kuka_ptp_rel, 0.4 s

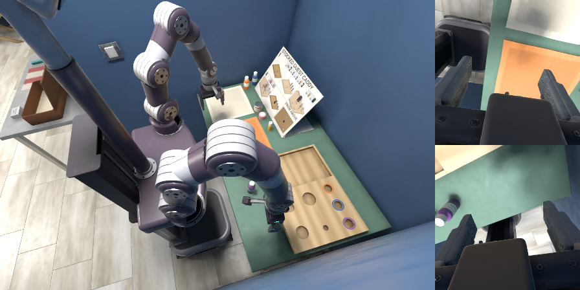R joints 18 13 23 122 1 21 -5, 336 -277 185, 1 0 -100, -24 -97 0, 94. L joints 31 7 30 124 -1 19 60, 288 328 182, 0 0 -100, 100 0 0, 94. Torso joints 763. Base. Camera 153 -431 973, 9 54 -84, 96 -28 -7

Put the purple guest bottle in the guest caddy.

R: PTP_REL {A1 -11.98, A2 -1.94, A3 2.66, A4 3.58, A5 -0.15, A6 -6.35, A7 1.27}
